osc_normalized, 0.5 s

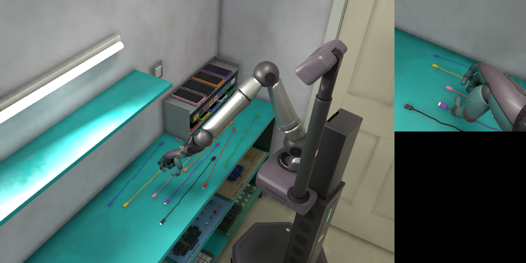R 410 425 946, -9 38 -92, 97 23 0, 14, tips 17 27 107, 17 68 108, 6 44 75, -10 40 66, -22 39 60. Base. Camera -466 1211 2165, 52 -57 -64, -73 -68 1

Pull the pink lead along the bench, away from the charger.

[0.254, 0.047, -0.449, 0.003, -0.005, -0.042, 0.71, 0.000, 0.000, 0.000, 0.000, 0.000, 0.000, 0.000, 0.000, 0.000, 0.000, 0.000, 0.000, 0.000, 0.000, 0.000, 0.000, 0.000, 0.000]
